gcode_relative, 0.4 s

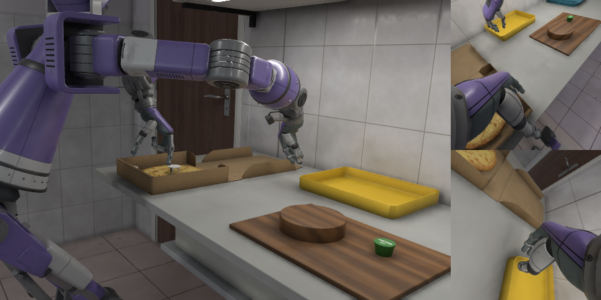R 647 -301 98, 29 -27 -92, 41 90 -14, 22, tips 15 28 125, 21 65 126, 4 65 125, -12 66 122. L 256 -115 117, -43 -17 -89, -85 41 34, 59, tips 15 4 125, 15 -97 125, 6 -44 74, -10 -40 66. Base. Camera -279 -1148 381, 60 77 -21, 80 -61 3

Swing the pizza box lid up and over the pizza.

T2 G91 G1 X0.0 Y0.0 Z0.0 A0.0 B0.0 C0.0 S59.3
M100 (base) -39.8 -27.2 8.7
